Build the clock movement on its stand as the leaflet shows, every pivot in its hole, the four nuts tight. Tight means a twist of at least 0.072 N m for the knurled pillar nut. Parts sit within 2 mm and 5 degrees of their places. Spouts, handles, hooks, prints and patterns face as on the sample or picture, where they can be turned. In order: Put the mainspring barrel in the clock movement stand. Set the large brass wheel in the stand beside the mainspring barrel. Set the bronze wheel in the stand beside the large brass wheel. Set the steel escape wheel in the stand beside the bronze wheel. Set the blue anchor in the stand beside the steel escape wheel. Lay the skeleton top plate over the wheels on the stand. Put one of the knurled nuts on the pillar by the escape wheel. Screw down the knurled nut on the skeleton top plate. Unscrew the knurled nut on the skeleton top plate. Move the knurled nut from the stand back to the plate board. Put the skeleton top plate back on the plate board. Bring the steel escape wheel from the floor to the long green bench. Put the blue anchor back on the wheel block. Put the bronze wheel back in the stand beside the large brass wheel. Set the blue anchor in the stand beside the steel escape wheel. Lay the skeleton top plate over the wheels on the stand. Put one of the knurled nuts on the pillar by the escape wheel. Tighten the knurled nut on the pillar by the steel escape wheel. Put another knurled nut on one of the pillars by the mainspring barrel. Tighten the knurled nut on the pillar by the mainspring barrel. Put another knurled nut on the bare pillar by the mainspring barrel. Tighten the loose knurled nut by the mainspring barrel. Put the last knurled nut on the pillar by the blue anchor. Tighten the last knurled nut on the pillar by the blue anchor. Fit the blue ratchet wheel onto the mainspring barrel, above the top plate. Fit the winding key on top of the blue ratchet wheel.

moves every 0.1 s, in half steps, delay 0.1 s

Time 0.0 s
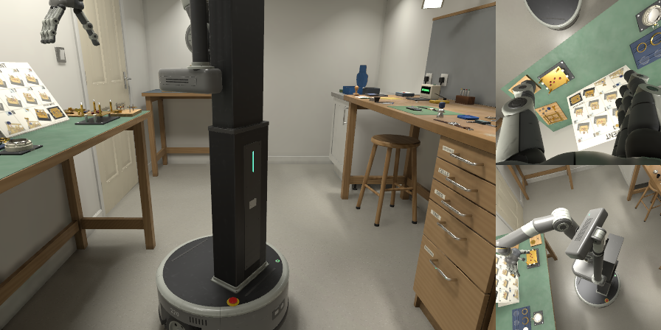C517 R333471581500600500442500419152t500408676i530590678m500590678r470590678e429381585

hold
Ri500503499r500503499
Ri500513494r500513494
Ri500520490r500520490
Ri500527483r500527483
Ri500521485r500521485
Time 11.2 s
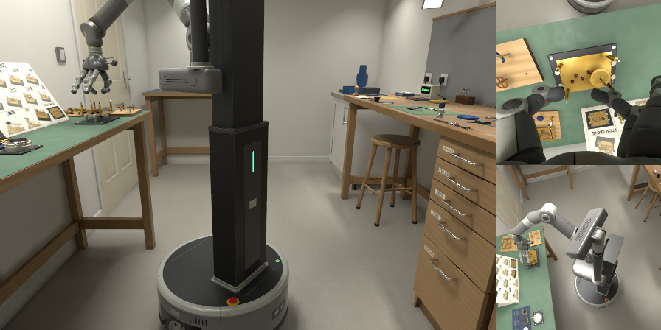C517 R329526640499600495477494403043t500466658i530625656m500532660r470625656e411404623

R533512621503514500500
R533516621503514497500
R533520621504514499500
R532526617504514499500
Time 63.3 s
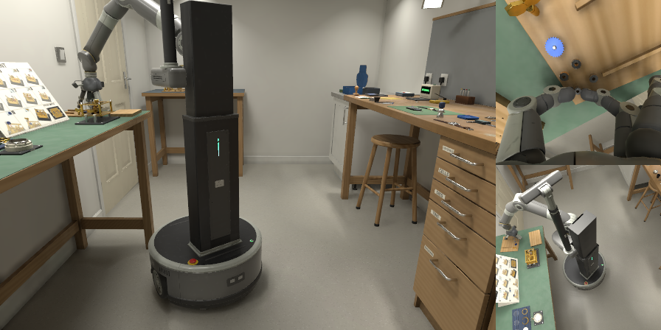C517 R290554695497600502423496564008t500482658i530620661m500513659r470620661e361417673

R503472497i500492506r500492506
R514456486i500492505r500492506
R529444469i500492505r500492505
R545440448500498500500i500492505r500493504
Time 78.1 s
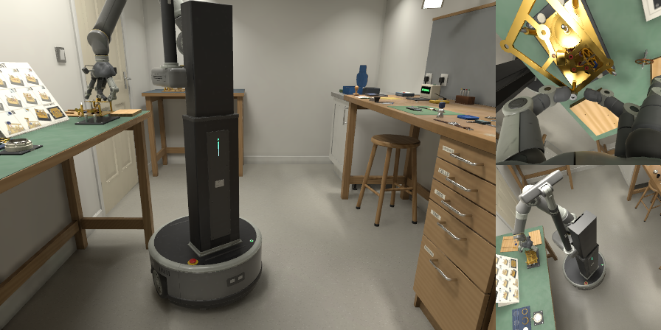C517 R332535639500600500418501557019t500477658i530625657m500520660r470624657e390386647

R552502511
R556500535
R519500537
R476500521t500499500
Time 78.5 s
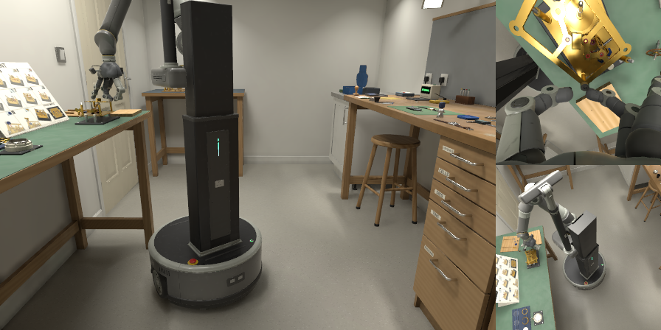C517 R340535644500600499418500557018t500479658i530625657m500520660r470624657e394384649

R446500488
R450502462
R479498461
R520502481t500504499
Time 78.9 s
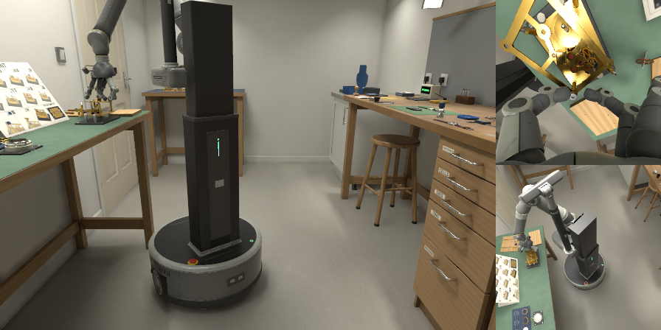C517 R332535639500600500418501557019t500477658i530625657m500520660r470624657e390386647

R552500514
R556500538
R519500537t500500501
R474500519m500497499
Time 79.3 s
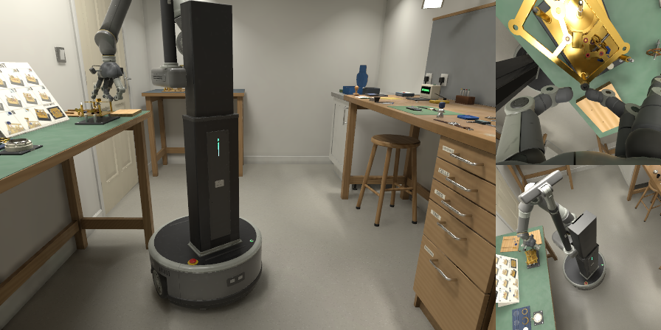C517 R340535644500600499418500557018t500479657i530625657m500520660r470624657e394384649

R448500486m500499500
R450502462
R481498463
R519502482t500503499
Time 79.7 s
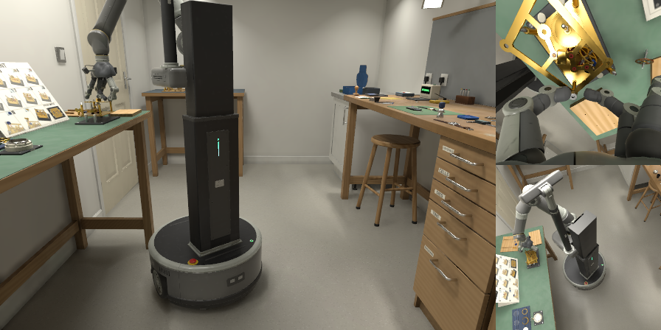C517 R332535639500600500418501557018t500478658i530625657m500519660r470624657e390386647

R551502512
R557500536
R525500534
R487500518
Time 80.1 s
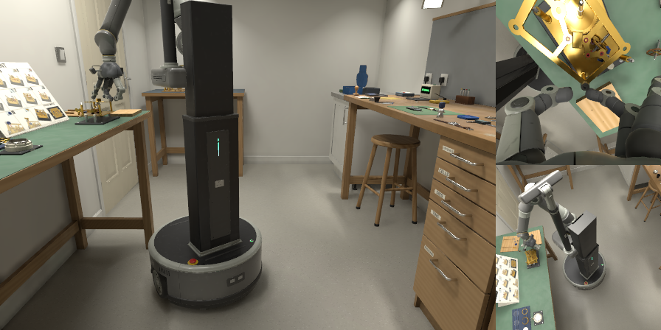C517 R341535644500600499418500557018t500479658i530625657m500520661r470624657e395384649

R470502495
R476502481
R488500484
hold
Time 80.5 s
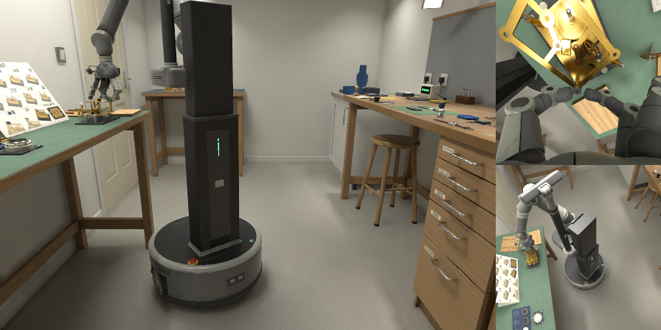C517 R336536642501600500418501557018t500478658i530625657m500520660r470624657e392385648

hold
R496498499501500501500
R497496497
hold
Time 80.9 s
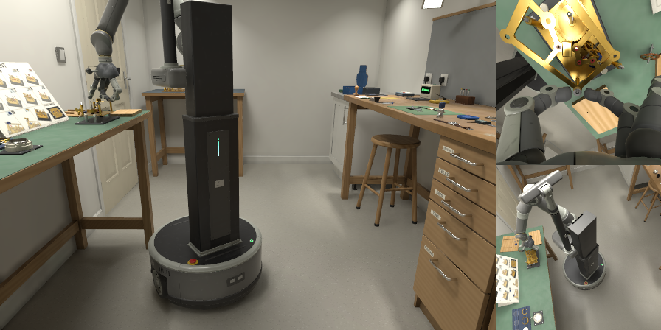C517 R336536642500600500418500557019t500477659i530625657m500520660r470624657e392385648

hold
R497498500
Rt500502499
Rt500501499m500495500
hold
Rm500495500
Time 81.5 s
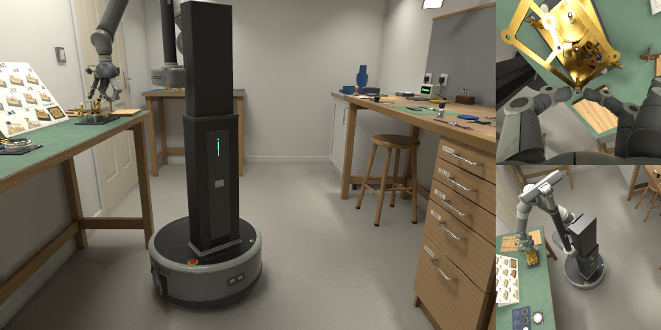C517 R336535642500600500418500557016t500477659i530625657m500516660r470624657e392385648

R500498500t500501499m500495499
Rt500502499m500499499
Rt500503498i500497503m500496497r500497502
Rt500503498i500493506m500496497r500493506
Rt500503499i500493506m500495498r500493506
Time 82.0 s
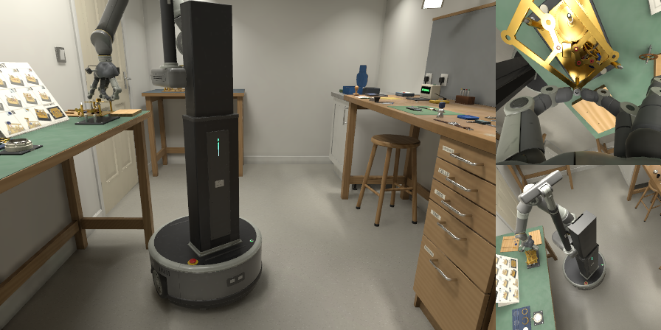C517 R336535642500600500418500557011t500479657i530622659m500514659r470621660e392385648

Ri500492506r500492506
Rt500502500i500492506r500492506
Ri500492506r500492506
Rt500503499i500492505m500495498r500492505
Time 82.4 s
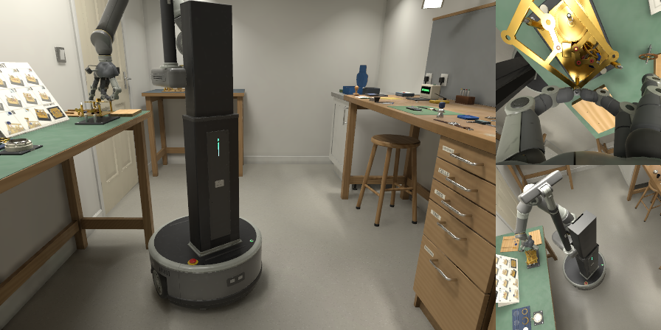C517 R336535642500600500418500557009t500480657i530612667m500513659r470612667e392385648

hold
Ri500496502r500496502
R500500500i500495503r500495503
Ri500495503r500495503
Ri500495502
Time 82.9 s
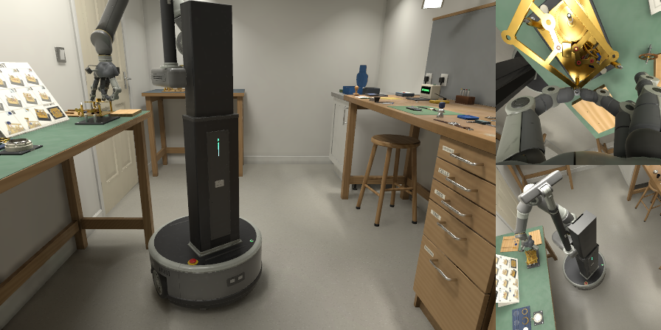C517 R336535642500600500418500557009t500481657i530603672m500513659r470603673e392385648

hold
hold
hold
R500500500500492500500
R500500500500480500500
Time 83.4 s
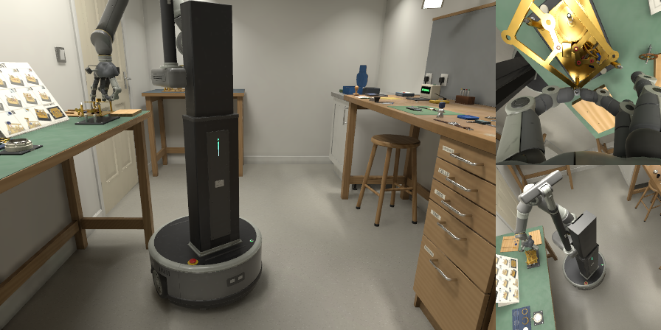C517 R336535642500600500417500555008t500481657i530600673m500513659r470601674e392385648

R500502500500472500500
R501500501500470500500
R501500501500470500500
R500500500500470500500
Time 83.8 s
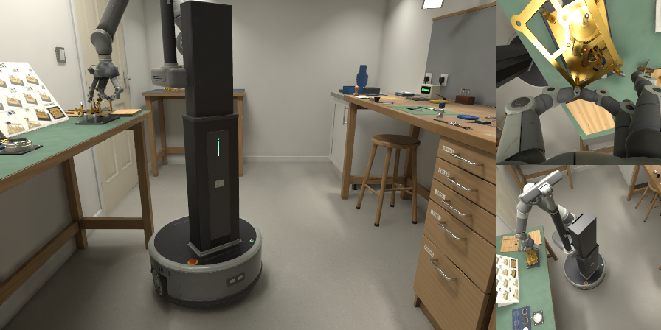C517 R335535642500600500407500536008t500481657i530600673m500513659r470601674e392385650

R500500500500470500500
R500500500500470500500
R500502500500472500500
R500500500500470500500
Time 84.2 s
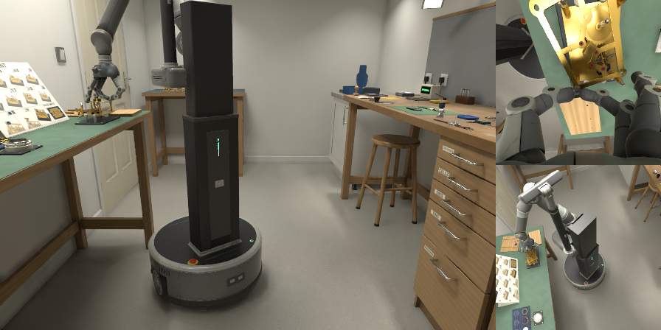C517 R335535642500600500401500513008t500481657i530600673m500513659r470601674e392385651

R500500500500470500500
R501500499500470500500
R500500500500470500500
R500500500500470500500t500501500i500500501r500499500
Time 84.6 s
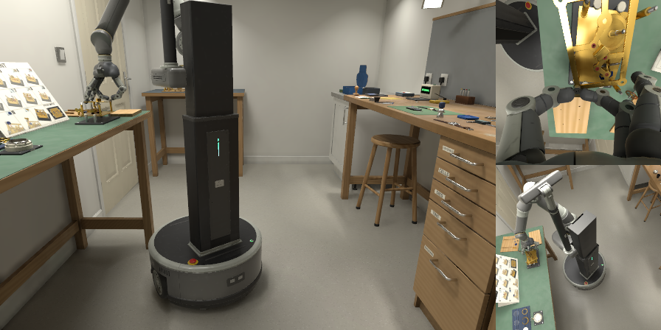C517 R335535642500600500401500490008t500482657i530600673m500513660r470601674e392385653

R500500500500470500500
R501500501501472501500
R501500501501472501500
R500500500500470500500
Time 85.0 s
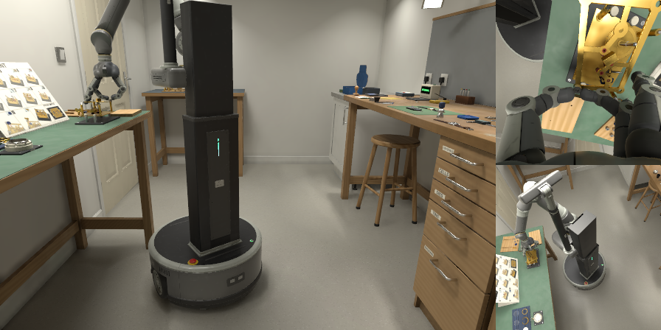C517 R335535642499600500405499468008t500481657i530601674m500513660r470600674e392385655

R501500499500476500500
hold
R503500500
hold
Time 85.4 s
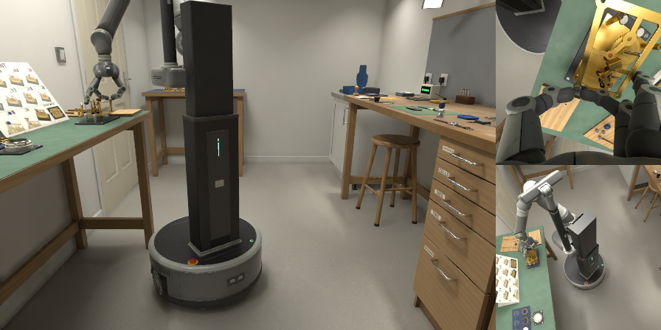C517 R335535642499600500409499458008t500481657i530601674m500513660r470600674e392386655

hold
R503500500501484499500
R500500500501456499500
R500500500500438500500t500502500i500499500m500494498
R503500500500430500500i500498501
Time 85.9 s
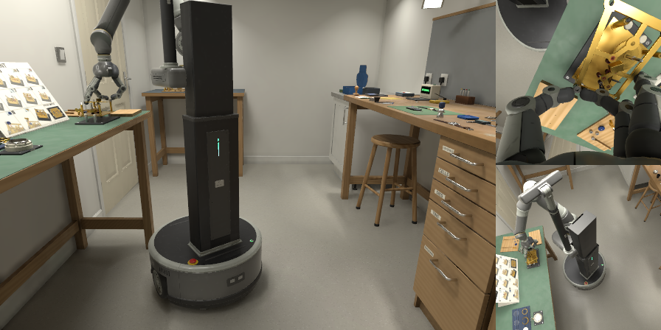C517 R334535642499600500421500439007t500481657i530606671m500512660r470600674e392386658

R503500500501428499500t500503499
R501500501500512500500t500504498i500492505
Rt500505498i500492506
Ri500492505m500495497
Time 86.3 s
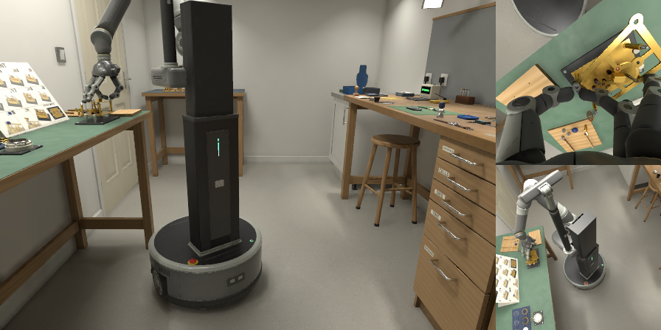C517 R334534642498600498430497429007t500481658i530611668m500511660r470600674e393386659

Ri500492505
Ri500493504
R500500500500500500500t500503498i500494503m500496498
Rt500501499i500498501m500499499
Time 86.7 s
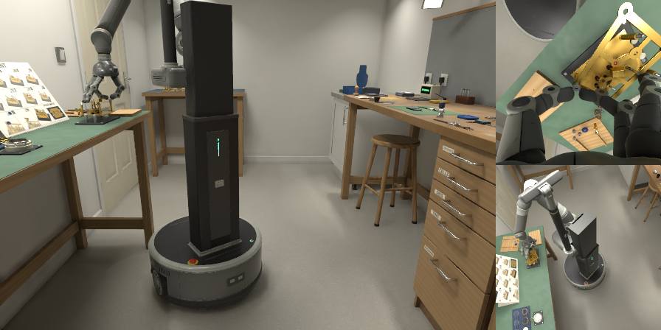C517 R334534642498600499430498429007t500481658i530610668m500511660r470600674e393386659

Rt500499500i500501500m500501500
Rt500498500i500500501m500503500
Rt500496500i500499500m500504500
Rt500496500i500500499m500505500
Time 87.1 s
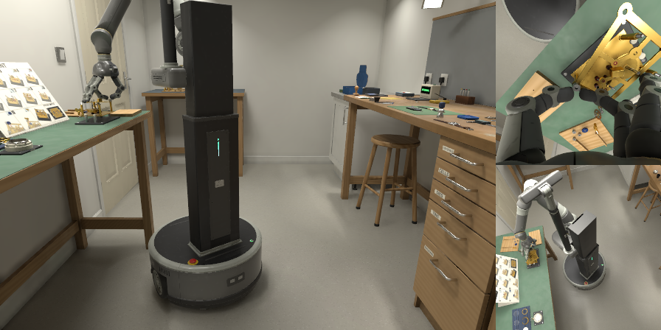C517 R334534642498600499430498429009t500480658i530611668m500513660r470600674e393386659

Rt500498500i500500499
Ri500499501m500502500
hold
Ri500499501
hold
Ri500499501
hold
Ri500498501
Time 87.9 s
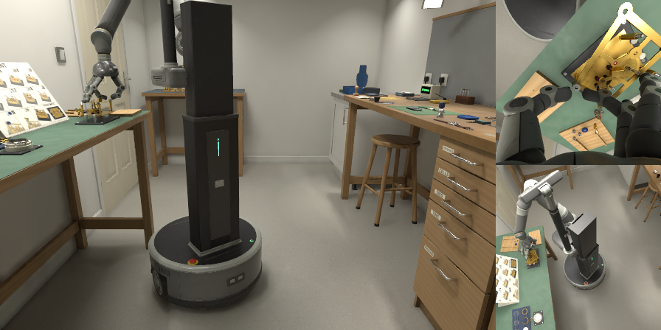C517 R334534642498600499430498429016t500477658i530611668m500517660r470600674e393386659

hold
R503500500500502500500i500498501
R504500499
R504500499500502500500
R504500499
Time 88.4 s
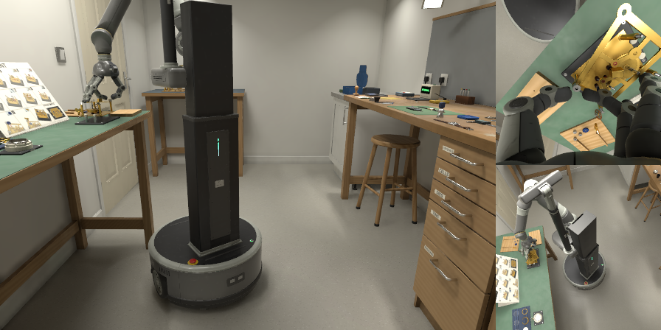C517 R334534642498600499428498430016t500477658i530611668m500517660r470600674e393386659

R504500499
Ri500498502
R503500500
R503500500i500497502
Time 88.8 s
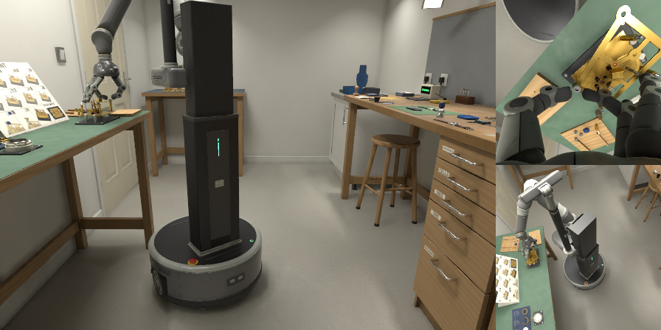C517 R335534642498600499428498430016t500477658i530611668m500517660r470600674e393386658

R503500500i500498501
hold
Ri500497502
hold
Ri500496503
Rt500505500i500512491m500496500r500525483
Rt500506500i500513490m500495500
Rt500506500
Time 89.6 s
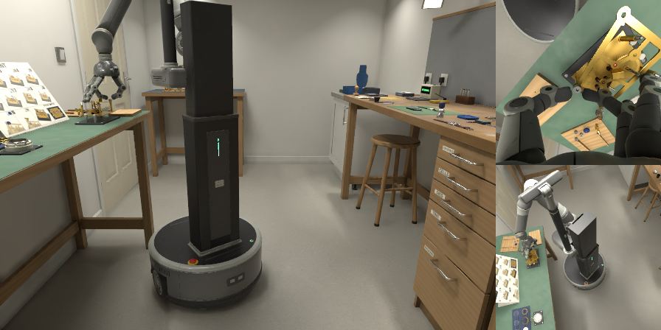C517 R335534642498600499428498430012t500479658i530617664m500515660r470614666e393385658

R500500500t500505500m500495500
Rt500504500i500502498m500501500
Rt500500499i500501499m500498499
Rt500502498i500498502m500495497r500497503
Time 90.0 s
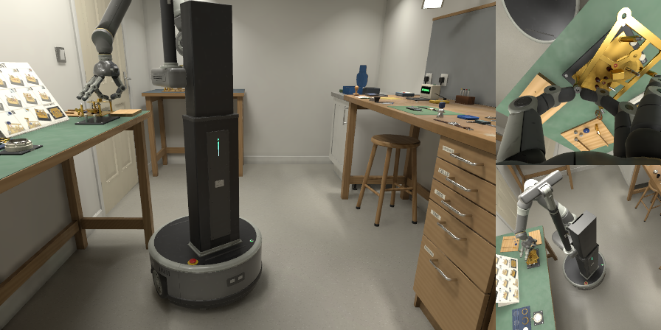C517 R335534642498600499428498430007t500483659i530623659m500514661r470625657e393385658

Ri500494505m500494497r500492506
Rt500503498i500492506m500494497r500492507
Ri500493506r500492506
Ri500496503r500492506
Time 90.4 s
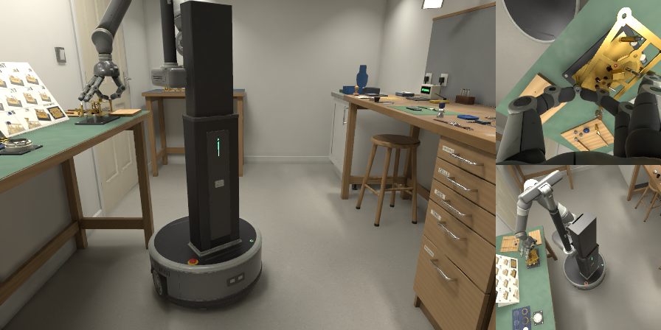C517 R335534641498600499428498430007t500483658i530613667m500513660r470617664e393385658

Rr500493505
Rr500493505
hold
hold
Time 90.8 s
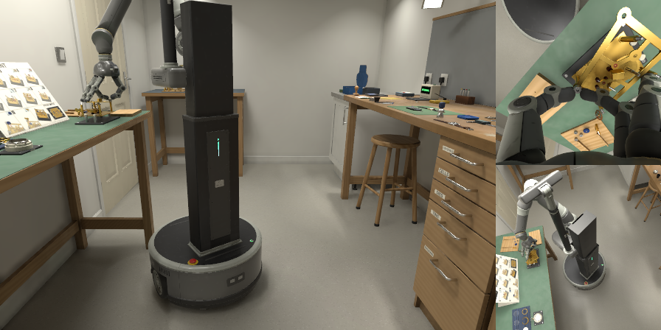C517 R335534641498600499428498430007t500483658i530613666m500513660r470608670e393385658

Ri500497502
hold
hold
Ri500496503
hold
hold
Ri500498501
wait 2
R501500501501496499500
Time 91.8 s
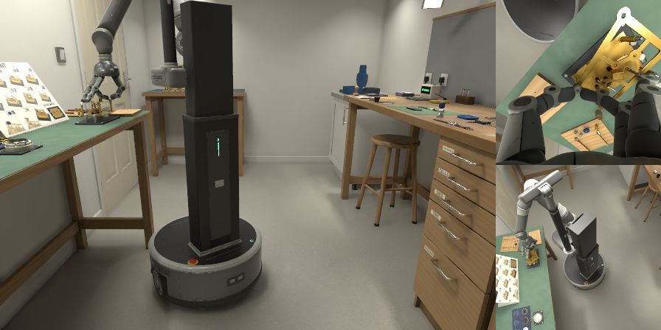C517 R335534641498600499428498430007t500482658i530612668m500513660r470607671e394385659

R500500500501486499500
R500500500501478499500
R501500501501476499500
R503502500503476500500
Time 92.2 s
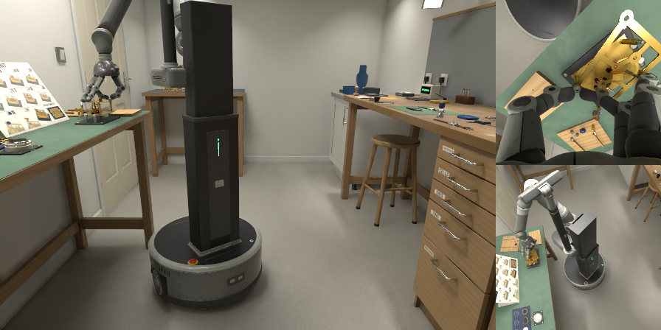C517 R335534641498600498435497424007t500482659i530613667m500512660r470607671e394386660

R503500500503476500500
R500500500503476497500
R500500500503476497500
R501500499504476499500
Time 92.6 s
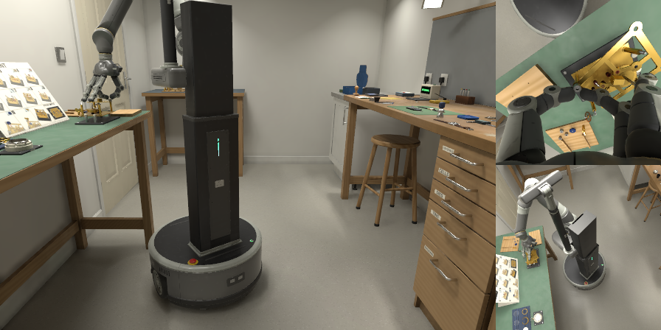C517 R335533641498600497449496414007t500482658i530609669m500513661r470607671e394386662

R501500499504478499500
R501500501503478500500
R501500501503476500500
R500500500503476500500
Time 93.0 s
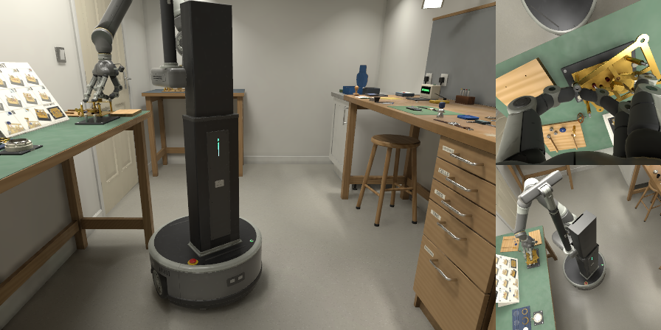C517 R335533641498600497463497407006t500482658i530612667m500512660r470607671e394386663

R501500499503476500500t500504498m500496499
R500500500504476499500
R500500500500504500500t500502500
Rm500498500
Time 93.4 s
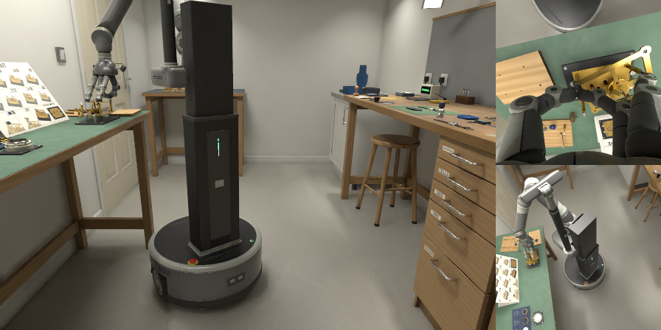C517 R334533641499600497477497403000t500485657i530609670m500507658r470607671e394386664

Rt500502499
R497502500503502500500t500503499i500503498m500497499
hold
R500500500500500500500
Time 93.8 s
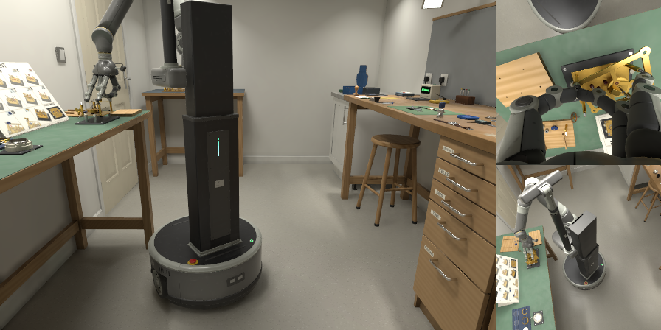C517 R335533641499600496472496404000t500486657i530608670m500506659r470607671e394386664

Rt500499500i500505497m500502500r500505496
Rt500495501i500511492m500508501r500510492
Rt500492501i500518485m500512501r500512491
Ri500512490m500510501r500514489
